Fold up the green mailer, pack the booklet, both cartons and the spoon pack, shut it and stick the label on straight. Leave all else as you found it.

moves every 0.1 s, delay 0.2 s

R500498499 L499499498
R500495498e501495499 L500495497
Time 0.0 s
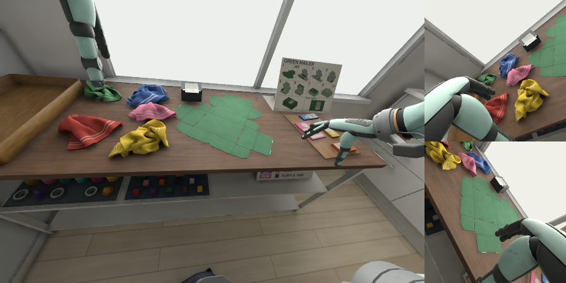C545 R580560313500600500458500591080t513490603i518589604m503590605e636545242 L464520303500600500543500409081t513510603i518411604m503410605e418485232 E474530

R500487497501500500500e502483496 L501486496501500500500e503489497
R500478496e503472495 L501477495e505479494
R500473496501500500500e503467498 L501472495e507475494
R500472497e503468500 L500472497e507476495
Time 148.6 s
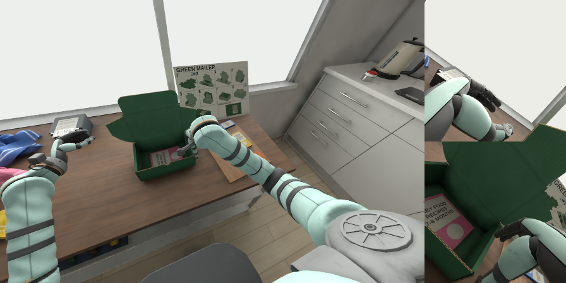C549 R494610339499600502458498591080t513493604i517585605m503588605e569605300 L398595334556514582582500443031t513482604i517439605m503439605e420619223 E478539

R562505502499498499500
R562507503499498499500
R562508503500498499500e546493465
R561508503500498499500e539494462
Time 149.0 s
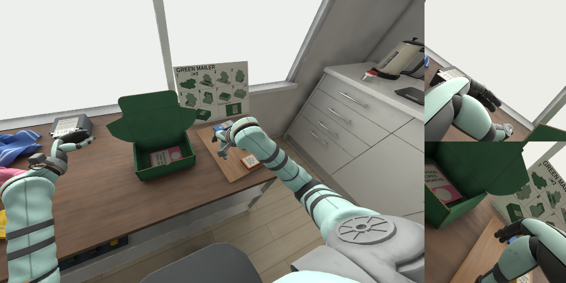C549 R524613341499600500454500589080t513492604i517586605m503587605e594603289 L398595334556514582582500443031t513482604i517439605m503439605e420619223 E478539

R560508503500498499500e533494463
R557510503500498499500e525496465
R541520502
R522527500
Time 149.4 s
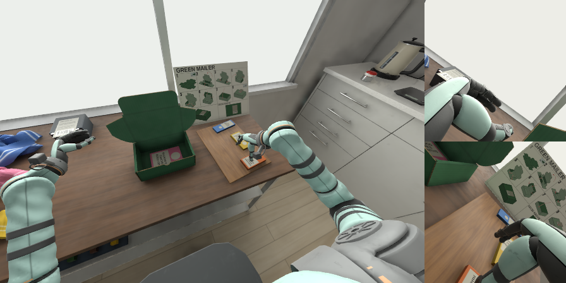C549 R551617343499600500451500587080t513492604i517586605m503587605e609600272 L398595335556514582582500443031t513482604i517439605m503439605e420619223 E478539

R509519499500500499500
hold
hold
hold
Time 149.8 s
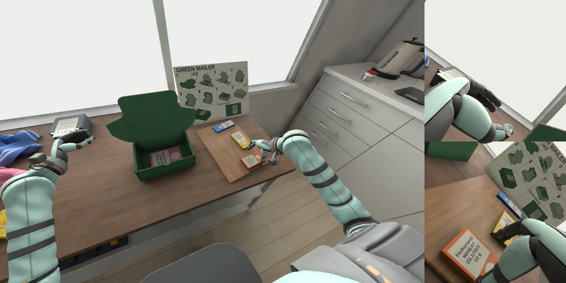C549 R557625343500600500451500587080t513492604i517586605m503587605e609603266 L398595335556514582582500443031t513482604i517439605m503439605e420619223 E478539

hold
hold
R499498499
R498498499
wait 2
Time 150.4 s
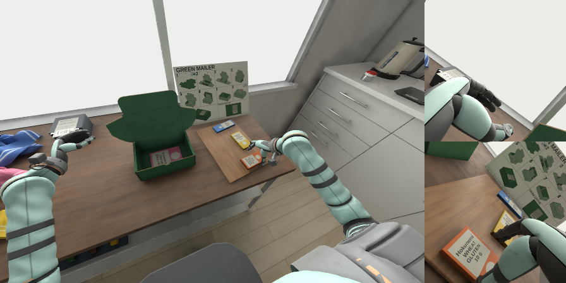C549 R557625343500600500451500587080t513492604i517586605m503587605e609603266 L398595335556514582582500443031t513482604i517439605m503439605e420619223 E478539

R500498499
R500500499t500503500i500498500m500497500
R500509500500499500500t500508500i500493500m500491500
R500518500t500513500i500489500m500488500
R500516500t500512500i500489500m500488500
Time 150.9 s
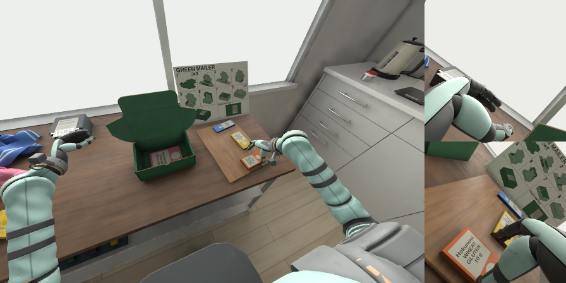C549 R557627343500600500450500587075t513496605i517583606m503584605e609604266 L398595335556514582582500443031t513482604i517439605m503439605e420619223 E478539

R500509499t500512500i500489500m500488500
R500504499t500503500i500499500m500499500
Rt500508500i500497500m500498500
Rt501516499i500493500m500497499
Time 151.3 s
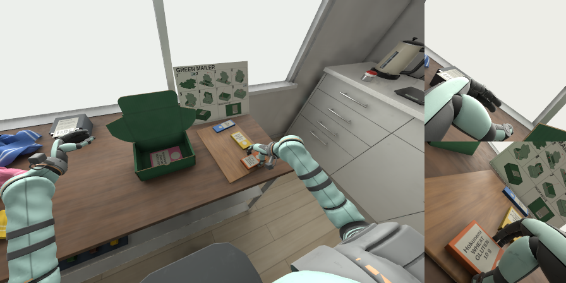C549 R557632344500600500450500587054t513505604i517573606m503573605e607606264 L398595335556514582582500443031t513482604i517439605m503439605e420619223 E478539

Rt501518499i500490500m500495500
Rt501518498i500489499m500493499
Ri500489499
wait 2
R500489499e500499503
R499479499e503495507
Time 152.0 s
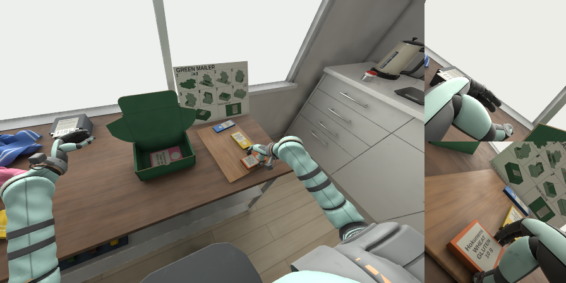C549 R557633344500600500450500587052t513508604i518572605m503573605e607606264 L398595335556514582582500443031t513482604i517439605m503439605e420619223 E478539

R497469499500499500500e507488514
R491462498500496500500e508484521
R473469497500489500500
R454479497500482500500
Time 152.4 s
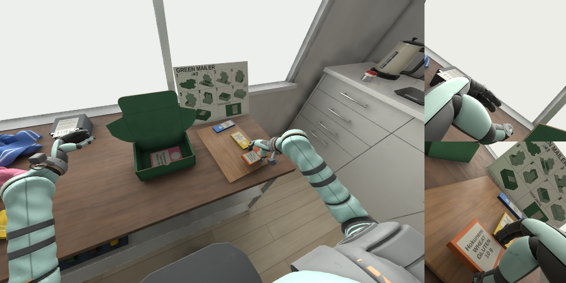C549 R555621343500600500448500585052t513508604i518572605m503573605e610601269 L398595335556514582582500443031t513482604i517439605m503439605e420619223 E478539

R444485496500478500500e480497538
R440488495500477501500e472501539
R438489495500476501500e467500539
R438490495500475501500e462499539
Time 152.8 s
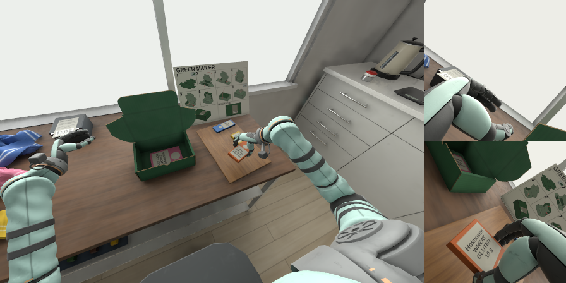C549 R532614342500600500424500565052t513508604i518572605m503573605e602599285 L398595335556514582582500443031t513482604i517439605m503439605e420619223 E478539

R438491495500475501500e456500536
R438492495500476501500e452500533
R437493495500476501500e448498529
R437495495500476501500e445496524
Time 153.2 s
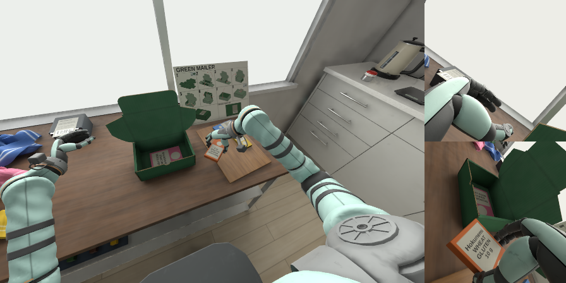C549 R505610340501600500406501533052t513508604i518572605m503573605e584598301 L398595334556514582582500443031t513482604i517439605m503439605e420619223 E478539

R437496495500476501500e442494520
R438497495501476501500e440492516
R437498495501476501500e438488512
R438499495500477501500e437484507
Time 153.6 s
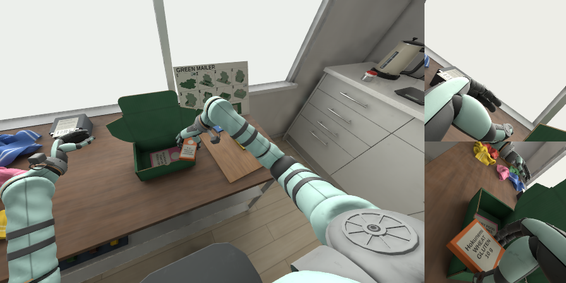C549 R478609338501600500400501497052t513508604i518572605m503573605e559595311 L398595334556514582582500443031t513482604i517439605m503439605e420619223 E478539

R441501496500479501500
R448505497501481501500
R466517500501488501500
R485529503501495501500
